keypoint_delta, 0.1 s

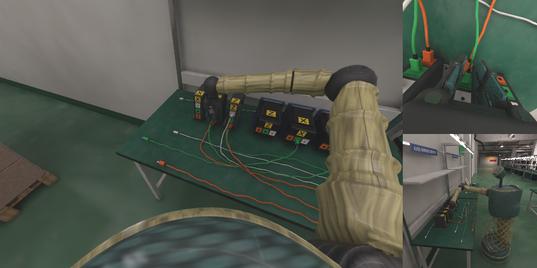R 64 580 680, 5 99 15, -93 -1 38, 25. Base. Head -8 47. Camera 680, 0 73 68, 100 0 0

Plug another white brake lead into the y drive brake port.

R495487491506501498496501502
